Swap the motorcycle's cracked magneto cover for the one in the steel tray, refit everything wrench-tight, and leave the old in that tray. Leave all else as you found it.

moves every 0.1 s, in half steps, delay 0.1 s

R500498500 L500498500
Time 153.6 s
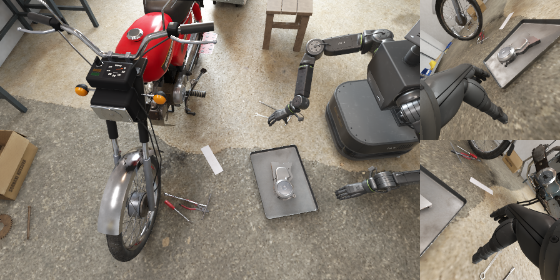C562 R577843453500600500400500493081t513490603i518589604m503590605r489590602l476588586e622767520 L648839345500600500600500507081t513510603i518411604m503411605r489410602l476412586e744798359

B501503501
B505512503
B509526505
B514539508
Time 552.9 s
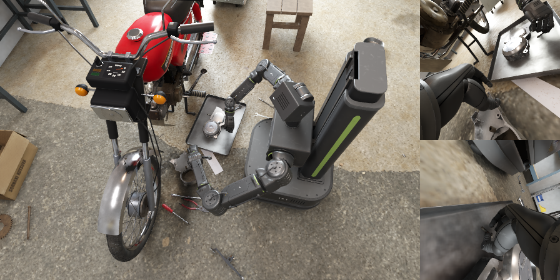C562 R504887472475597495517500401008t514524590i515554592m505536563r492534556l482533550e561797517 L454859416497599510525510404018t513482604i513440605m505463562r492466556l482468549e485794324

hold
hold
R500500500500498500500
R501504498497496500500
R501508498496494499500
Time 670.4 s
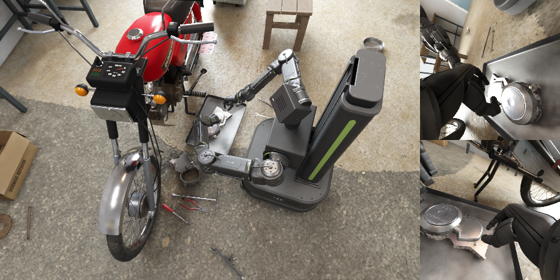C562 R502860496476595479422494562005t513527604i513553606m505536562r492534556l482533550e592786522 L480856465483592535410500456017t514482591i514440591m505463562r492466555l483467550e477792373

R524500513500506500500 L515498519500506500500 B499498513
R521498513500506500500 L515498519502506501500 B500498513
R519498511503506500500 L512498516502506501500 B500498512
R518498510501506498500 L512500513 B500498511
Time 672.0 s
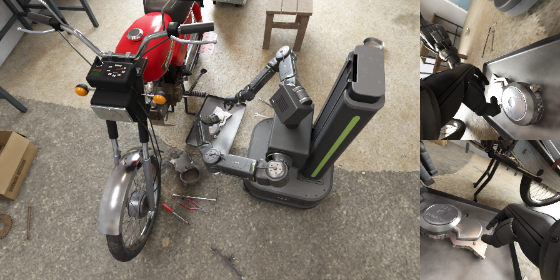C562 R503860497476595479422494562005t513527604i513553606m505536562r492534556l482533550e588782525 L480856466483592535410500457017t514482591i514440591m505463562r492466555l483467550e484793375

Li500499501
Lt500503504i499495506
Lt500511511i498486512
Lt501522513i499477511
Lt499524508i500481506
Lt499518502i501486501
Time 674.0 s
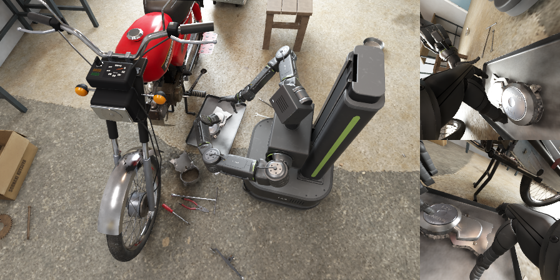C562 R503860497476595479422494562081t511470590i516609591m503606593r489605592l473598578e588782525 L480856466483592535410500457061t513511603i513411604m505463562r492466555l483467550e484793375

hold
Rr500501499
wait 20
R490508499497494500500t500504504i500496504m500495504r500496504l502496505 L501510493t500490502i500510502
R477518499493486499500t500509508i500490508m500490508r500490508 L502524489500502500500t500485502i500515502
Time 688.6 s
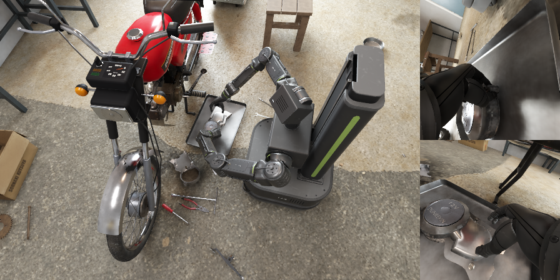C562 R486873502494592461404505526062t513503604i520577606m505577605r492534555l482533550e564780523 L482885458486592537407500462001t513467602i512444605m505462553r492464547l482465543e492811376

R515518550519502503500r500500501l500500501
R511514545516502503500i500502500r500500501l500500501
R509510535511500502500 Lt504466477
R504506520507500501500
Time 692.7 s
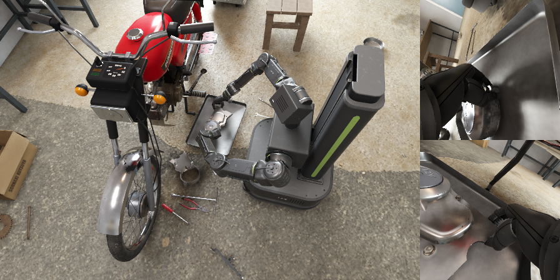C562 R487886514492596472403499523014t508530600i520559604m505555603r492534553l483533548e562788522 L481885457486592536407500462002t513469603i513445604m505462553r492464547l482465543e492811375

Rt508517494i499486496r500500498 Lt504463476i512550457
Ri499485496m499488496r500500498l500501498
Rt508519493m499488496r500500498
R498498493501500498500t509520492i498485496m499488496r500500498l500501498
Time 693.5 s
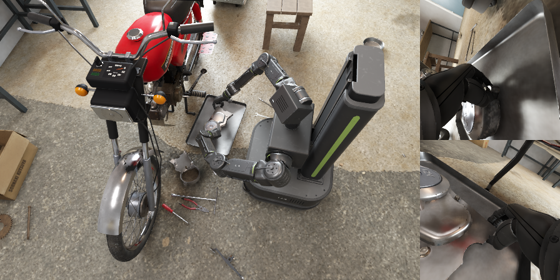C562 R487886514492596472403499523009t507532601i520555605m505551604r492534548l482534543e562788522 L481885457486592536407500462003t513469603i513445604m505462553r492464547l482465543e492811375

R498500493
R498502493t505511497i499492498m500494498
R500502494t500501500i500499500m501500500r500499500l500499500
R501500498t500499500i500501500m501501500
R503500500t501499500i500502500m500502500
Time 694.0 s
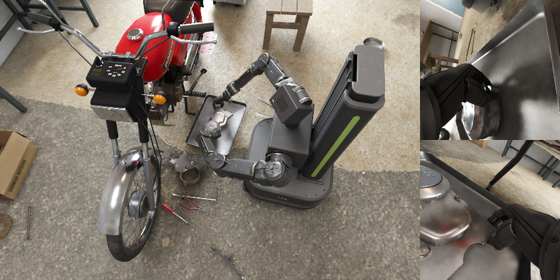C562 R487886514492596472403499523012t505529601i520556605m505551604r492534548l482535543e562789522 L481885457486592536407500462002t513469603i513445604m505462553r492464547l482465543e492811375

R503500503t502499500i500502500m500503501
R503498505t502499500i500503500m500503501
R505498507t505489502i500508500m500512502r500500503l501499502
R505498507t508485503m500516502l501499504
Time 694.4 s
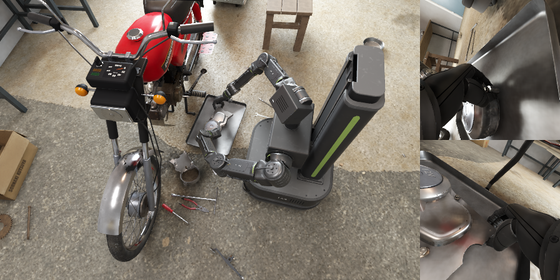C562 R488886515492596472403499523017t504527601i520559605m505553603r492533548l482534543e562788522 L482885458486592536407500462002t512469603i513445604m505462553r492464547l482465543e492811375

R505492507t510483502m500517501r500501505
R503486505t509487501m500514501r500500504
R502474504t507491501m500509501r500500502l500500501
R502464504m500498501r500500502l500500501
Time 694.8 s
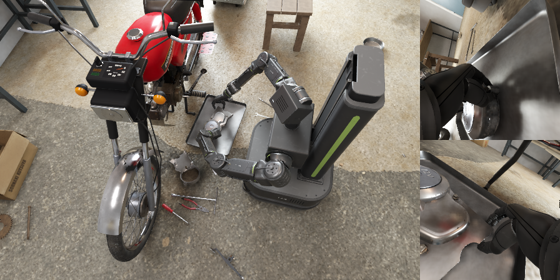C562 R488885516493596472403499523047t514509604i520565605m505571605r492534553l482533547e562787522 L482885458485592536407500462002t512469603i513445604m505462553r492464547l482465543e492811376

R503460503497506497500t500507500i500495500m500493500r499500502l500500503
R505464504492518493500t498513500m500488500
R506472502488528489500t497512500i500495500m500489500
R504480501485536487500t498506500i500496500m500495500
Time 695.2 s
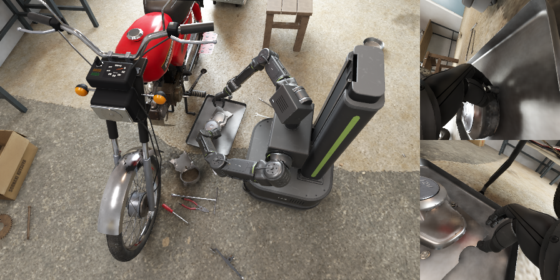C562 R489879517493595470404502529036t514514605i520561605m505564605r491533555l482533550e563781523 L482885458485592537407500462002t512469603i513445604m505462553r492464547l482465543e492811375

R503486500483538486500t499503500m500496500
R503490500483540486500t499504500
R503490500482540487500t500507499i500497500m500495499e517510502
R504492501482540487500t500501500i500499500m500499500e520516502
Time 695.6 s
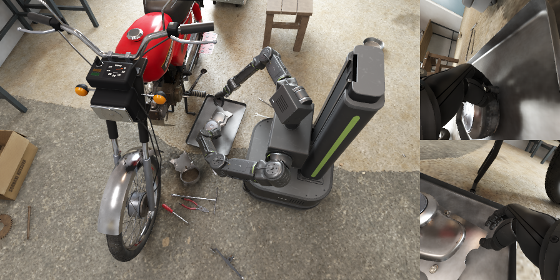C562 R489877517493592463414513548026t513519605i520558605m505558605r491533555l482533550e565780524 L482885458485592537407500462002t512469603i513445604m505462553r492464547l482465543e492811376

R504494501482540484500t500501500
R504494501482540484500t500499500i500501500
R504494498483540486500
R504492498483542486500
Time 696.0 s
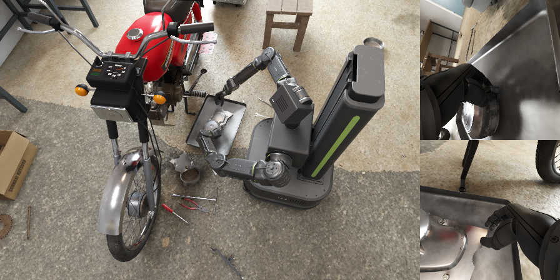C562 R490876517491589454429527565024t513521604i520557605m505557605r491533555l482533550e567782524 L482885458485592537407500462002t512469603i513445604m505462553r492464547l482465543e493811376

R506494500483540486500
R504494501483540486500
R504494501483540486500
R503494500483540486500
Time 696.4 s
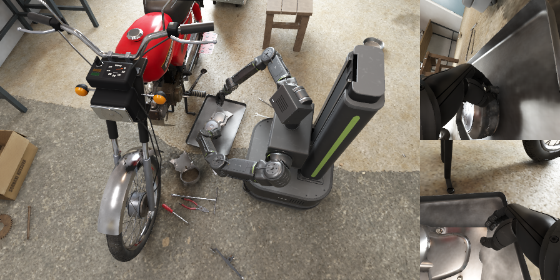C562 R491875516487585449449539577024t513521604i520558605m505557605r491533555l482533550e568782524 L482885458485592537407500462002t512469603i513445604m505462553r492464547l482465543e493811376

R504494498483540486500
R504496498481540486500
R506496500481540486500
R506496500483540486500
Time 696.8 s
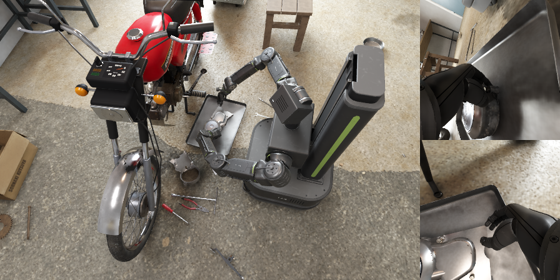C562 R491874516481580443472551581024t513521604i520558605m505557605r491533555l482533550e567782524 L482885458485592537407500462002t512469603i513445604m505462553r492464547l482465543e493811376

R506496500483540486500
R504498498483540486500
R503498500483540486500
R503500500483540486500
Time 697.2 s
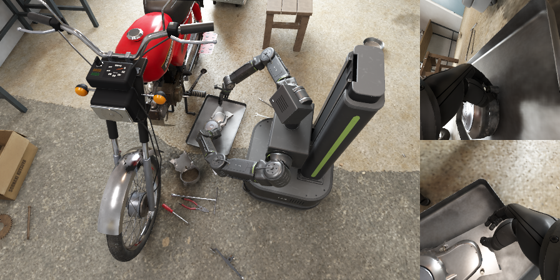C562 R492874516474576441496560580024t513521604i520558605m505557605r491533555l482533550e566782524 L482885458485592537407500462002t512469603i513445604m505462553r492464547l482465543e493811376

R504502498483540486500e484500497 Lt506464476i513550458
R504504498482540484500
R503508500482540484500
R503512500483540486500
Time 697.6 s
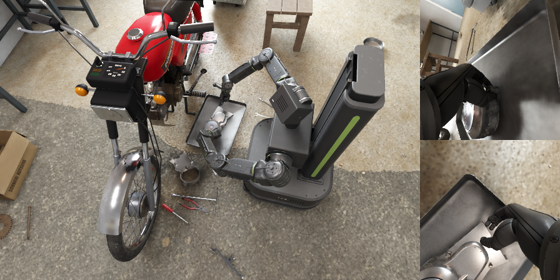C562 R492874516466573440520568571024t513521604i520558605m505557605r491533555l482533550e564782523 L482885458485592537407500462002t512469603i513445604m505462553r492464547l482465543e493811376

R503516500485538487500
R501514498488530489500
R501510498491520492500
R500502500495512496500
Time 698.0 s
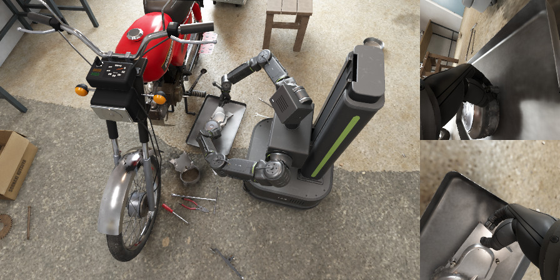C562 R492877516460571441537571560024t513521604i520558605m505557605r491533555l482533550e562784522 L482885458485592536407500462002t512469603i513445604m505462553r492464547l482465543e493811376

R500498500
hold
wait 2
R505502497
R508508494499502502500
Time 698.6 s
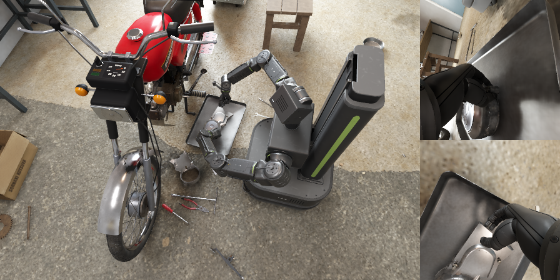C562 R492877516458570442542571556024t513521604i520558605m505557605r491533555l482533550e561785522 L482885458485592537407500462002t512469603i513445604m505462553r492464547l482465543e493811376

R514514491
R515516489500504503500
R511516491
R507514495
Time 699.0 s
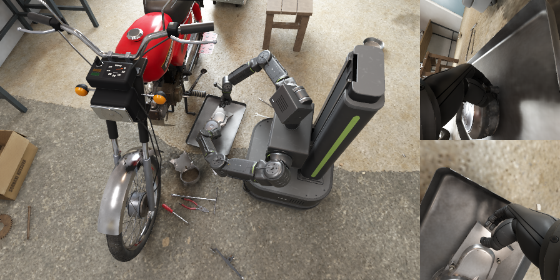C562 R493879515457569442542572556024t513521604i520558605m505557605r491533555l482533550e562785522 L482885458485592536407500462002t512469603i513445604m505462553r492464547l482465543e493811376

R501512498
R501508498
hold
hold
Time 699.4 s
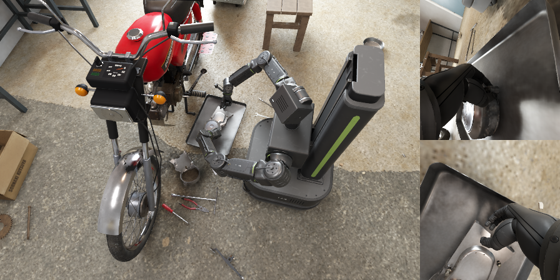C562 R494882514456569443542572555024t513521604i520558605m505557605r491533555l482533550e562786522 L482885458485592536407500462002t512469603i513445604m505462553r492464547l482465543e493811376

R500498500
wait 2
R492500501
R483500501m500499500
R481500497t500505499i500497499m500497499
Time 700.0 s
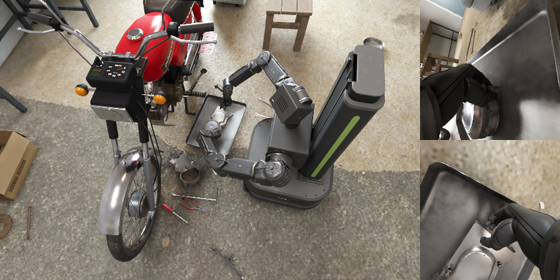C562 R494882514456569443542572555024t513521604i520558605m505557605r491533555l482533550e562787522 L482885458485592537407500462002t512469603i513445604m505462553r492464547l482465543e493811376

R484498491t500502500i500498500m500498500
R486498485t500507499i500496500m500496499
R488496484t501516495i499492498m500492497r500500498l500500498
Rt500498500i500501500m500501500r501500500l500499500
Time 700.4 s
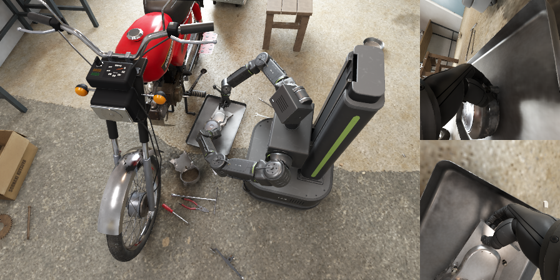C562 R491883513456569443542572555016t513526604i520554605m505554605r491533555l482533550e559787521 L482885458485592536407500462002t512469603i513445604m505462553r492464547l482465543e493811376

R495496493t500494502l500500501 Lt507464476
Rt499489503m500505502r500500501
Rt500495502m500502501
Rt500499500
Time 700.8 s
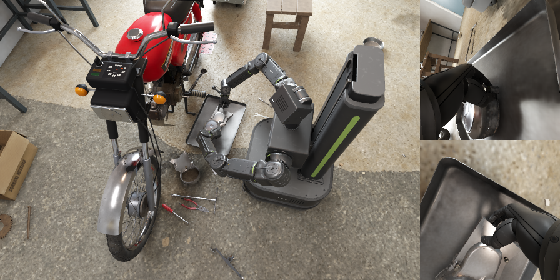C562 R490882511456569443542572555021t513523605i520556605m505556605r492533555l482533550e558787521 L482885458485592536407500462002t512469603i513445604m505462553r492464547l482465543e493811376

Rm500499500
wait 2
R500500500t500505500i500496500m500494500
R500500497
R498502496i500495500m500494499
R498502496t500504500i500501500m500494499
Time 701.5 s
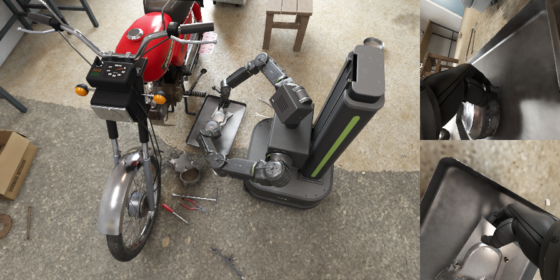C562 R490883511456569443542572555014t513526604i520554605m505552606r492533555l482533550e558788521 L482885458485592536407500462002t513469603i513445604m505462553r492464547l482465543e493811376

R497502497t500504500m500499500
Rt500501500i500499500
Rt501510496i499493498m500495497r500501499l500500499
Rt501506498i499494499m500496498r500501498l500500498
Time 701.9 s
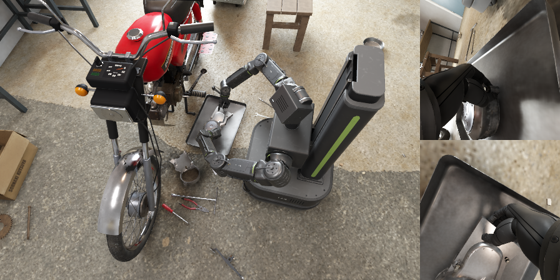C562 R490883511456569443542572555011t513529605i520555605m505549606r492533555l482533550e558788520 L482885458485592536407500462002t513469603i513445604m505462553r492464547l482465543e493811376

R501500498t500507498m500496498
Rt500508498r500500498l501500498
Rt501510497i500495499m500496498r500500498l501500498
Rt501511496m499495498
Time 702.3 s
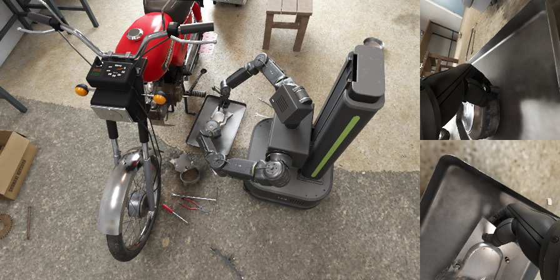C562 R490883511456569443542572555008t513529604i519552605m505548605r492534553l482533548e558788520 L482885458485592536407500462002t513469603i513445604m505462553r492464547l482465543e493811376

hold
Rt501513496i499494498m499494498r500501499l500501499
hold
Rt501515495i499493498m500494497r500501499l500501499
R500496500t501516494i499493498m500493497r500500499l500500499 L500494500
R500492500t502517493i499492498m500493496e494492500 L500488500
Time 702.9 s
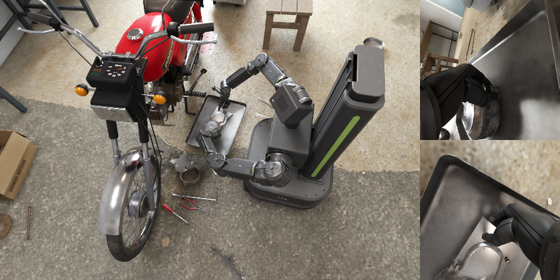C562 R490883511456569443542572555007t513530604i520551605m505547605r492535551l482534546e558788520 L482885458485592536407500462002t513469603i513445604m505462553r492464547l482465543e493811376

R500484500t502518492m500492496r500500499l500500499 L500480500e495502490
R498476499t502519492i498490497r500500499 L500474500e493500486
R500470500i498489496m499491495 L500470500e492498485
R500468500t501518492i498488495m499490494r500501499l500500499 L500468500
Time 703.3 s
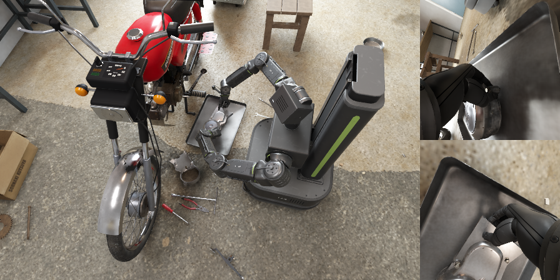C562 R490882511456569443542572555005t514532603i520552605m506547605r492535550l482534545e558786521 L482883458486592536407501462002t513469603i513445604m505462553r492464547l482465543e492811374

R500470500t501519491i498487495r500501499 L500468500
R498476499t501520491m499489494r500501499 L500474500
R500484500t502522490r500500499l500501499 L500480500
R500490500
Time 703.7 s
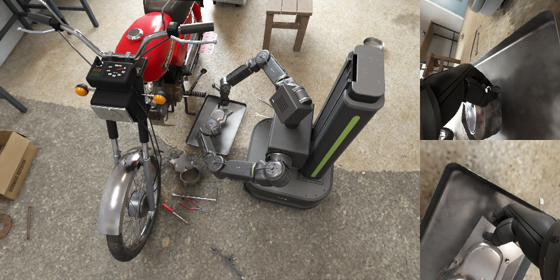C562 R490877511456569442542572555004t513532603i520551604m506547605r492536549l482534544e560784522 L482878458486592537407501462003t513469603i513445604m505462553r492464547l482465543e490809372

Rt502523488i498487495m499488493r500500499
hold
hold
hold
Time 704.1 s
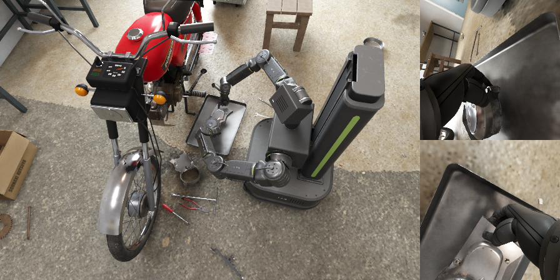C562 R490876511456569442542573555004t514532603i520551604m508546605r492536548l481535544e560784522 L482877458486592537407501462003t513469603i513445604m505462553r492464547l482465543e490809372

hold
hold
L497496500
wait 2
L500496500500498503500
Rm497487493r499501499l500500499
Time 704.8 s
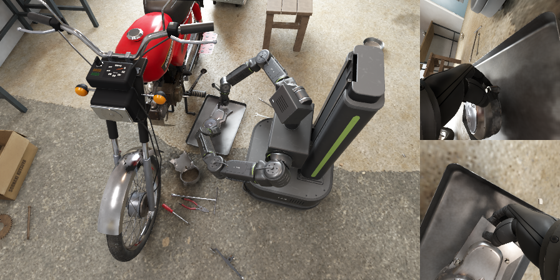C562 R490876511456569442542573555004t514532603i520550604m508546605r492536548l481535544e560784522 L481877458486592537407501462003t513469603i513445604m505462553r492464547l482465543e490809372

hold
hold
Re506506500
Rt501523489m503489493e511520499
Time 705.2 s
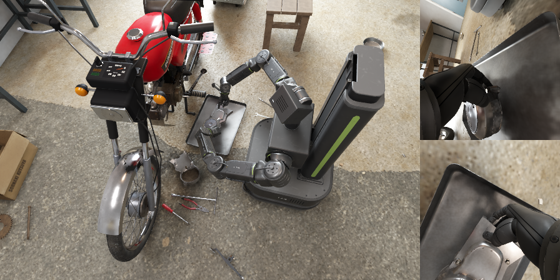C562 R490876511456569442542573555003t513533603i519551604m501545605r491537547l481535543e560784522 L481877458485592537407500462003t513469603i513445604m505462553r492464547l482465543e489809371

Re520532499
Re524538497
Re522542496
Re522544493
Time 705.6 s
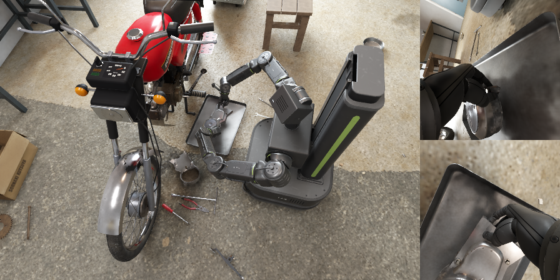C562 R490876511456569442542573555003t513533603i519551604m501545605r491537547l481535543e563788522 L481877458485592537407500462003t514469603i513445604m505462553r492464547l482465543e489809371

Re521544492
Rt500523489m503488492e519544490
R501494498e519542490 L500494500t505463475
R501478498e518524495 L500478500
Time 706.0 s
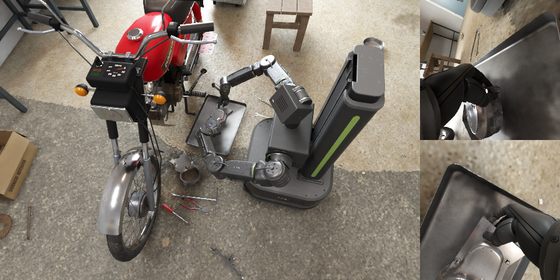C562 R490876511456569442542573555003t513533603i519551604m501545605r491537547l481535543e567795521 L481877458485592537407500462003t514469603i513445604m505462553r492464547l482465543e489809371

R501460498t498523489m497489493 L500460500
R501444496505496507500 L505446494502496510500
R502438491507492517500 L515442489505492518500
R505436486509488524500 L522442484507488525500
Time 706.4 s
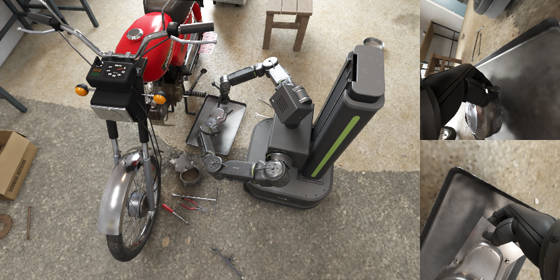C562 R490872511456569442542573555003t514533603i520550604m507546605r491537547l481535543e570797521 L482873458485592537408500462003t514469603i513445604m505462553r492464547l482465543e487806369

R506438484510488528500 L527444481509488529500e463444449
R505438483512486529500 L528448480509488529500e465432461
R506438481512486529500 L531450480511488530500
R506438481512486529500 L531450480511486530500
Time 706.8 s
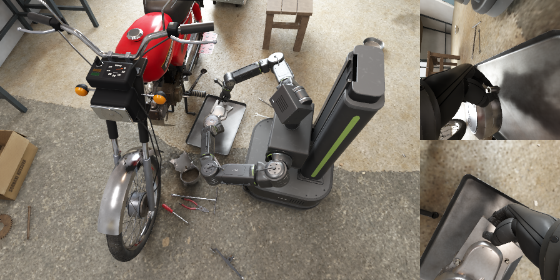C562 R490861508449564442526575561003t514533603i519551604m507546605r491537547l481535543e578791523 L485863455468586539411487456003t513469603i513445604m505462553r492464547l482465543e481798360

R506438481511486530500t498522489m497487492 L530450481511488530500
R506438481511486530500 L529452483509488529500
R505438483511486530500 L526454486509488529500
R505440488511488530500 L522454490511486530500
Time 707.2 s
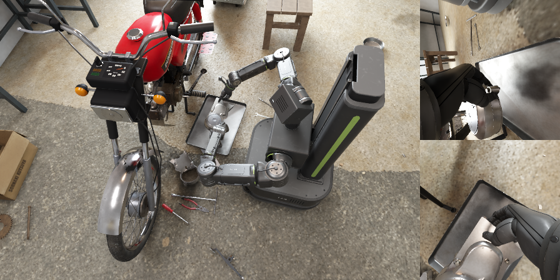C562 R491850505443557441507575566003t514533603i520550604m508546605r491537547l481535543e585784524 L489855452450577541418474449002t514469603i513445604m505462553r492464547l482465543e478789356

R502442494511488530500 L518454497509486532500
R500444500509488529500 L514456505509486532500
R499444504509488529500 L511458509508488533500
R496446507508490531500 L509460514508488533500
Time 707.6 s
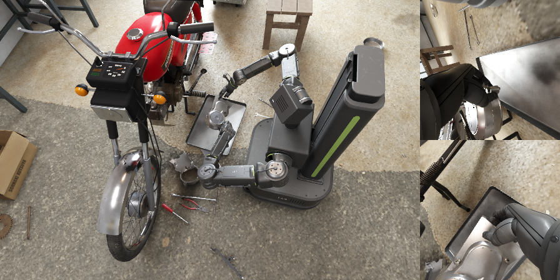C562 R491842504438550440491572569003t514533603i520551604m508546605r491537547l481535543e591778525 L492849451437566540426465442003t514469603i513445604m505462553r492464547l482465543e478792354

R496448510509490532500 L508460515507488535500
R495448512509490532500 L507460517506488532500
R495448512509490532500 L505462518506490532500
R497446513508490533500 L505462518506490532500
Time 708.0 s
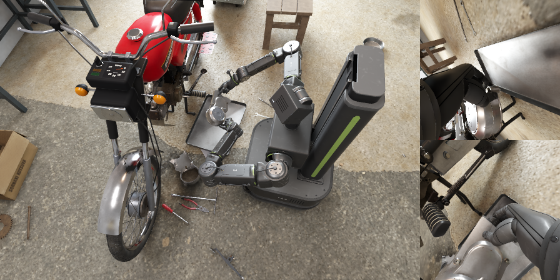C562 R490832505433540437472565571003t514533603i520551604m508546605r491537547l481535543e596773524 L493841453422550537440453435003t514469603i513445604m505462553r492464547l482465543e479794359

R497448513506490532500 L505462518507490535500
R495446512506492532500i499488496m496486491 L503460518507488535500
R494444513506492532500 L500458518507490535500
R494442513506492532500 L497454519505490534500e507484546
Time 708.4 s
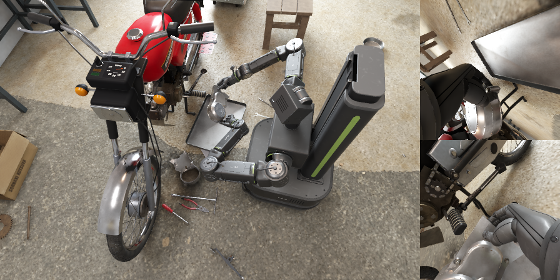C562 R490822507431529434456556570003t514533603i520551604m508546605r491537547l481535543e599768523 L493835455412533534453446431003t514469603i513446604m505462553r492464547l482465543e481794365

R491438516508494533500 L496452520504492535500e505468546
R488436514506494532500 L491446519504492535500e501406565
R485432514505494534500t497521490i497488496m496485490 L486442519504494535500e512334590
R485432514505494534500 L480438517504492535500t503462475i511549460e537292604
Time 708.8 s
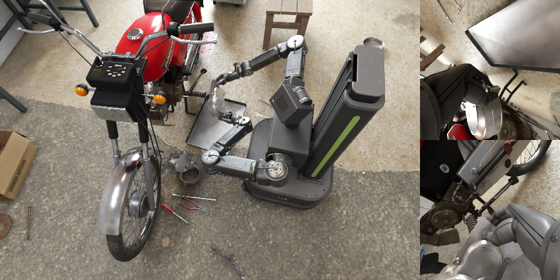C562 R488814508430519431445546569003t514533603i521551605m508547605r491537547l481535543e599763523 L493828457406517530466440427003t514469603i514446604m505462553r492464547l482465543e482789373

R482432514504494535500 L473438516502492537500i511549462e557306595
R474438514504498532500 L461442517502494534500i511549461
R467444516504502532500 L450450517501498533500i511550459e521444518
R459454517503506530500 L435458520502502531500e490498484
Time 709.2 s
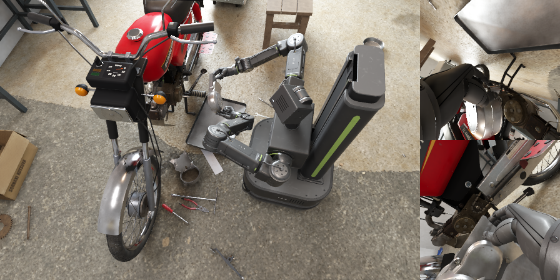C562 R486802511431506428434533567004t513533603i520552605m506547605r491537547l481535543e599760523 L490818460404497527481436425002t514469603i514446604m505462553r492464547l482465543e488758388

R452462519503510530500 L424466523503506530500e472526462
R443474522503514527500 L408474526503510530500e463552449
R438484523503516527500 L398482528503514527500e461562439
R442492521503516521500 L404488525501514523500e468560445
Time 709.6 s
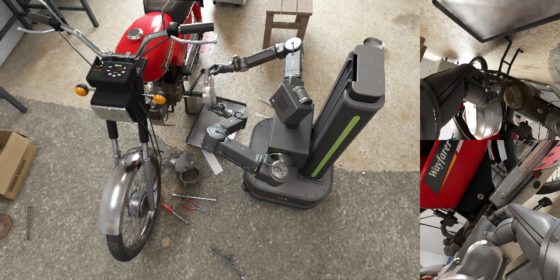C562 R478794514429494430431519569003t513533603i520552605m506547605r491537547l481535543e596770524 L477811464407479530491435425002t514469603i514446604m505462553r492464547l482465543e485760383

R451494516502514515500t498520491i498486495 L422492519500512518500e477550456
R468496509502510510500 L451492513e487532473
hold
Rt499520491i497488496
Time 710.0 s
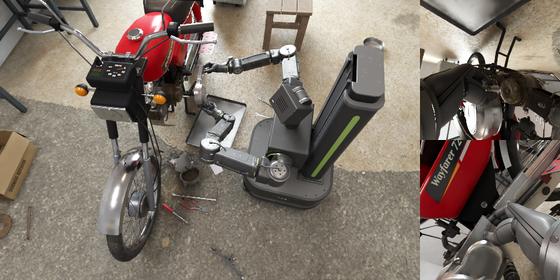C562 R471792517425487435433512574003t513533603i521551605m506547605r491537547l481535543e591781524 L464809467411470535492435425002t514469603i514445604m505462553r492464547l482465543e480769375

L500496503500500503500
hold
hold
hold
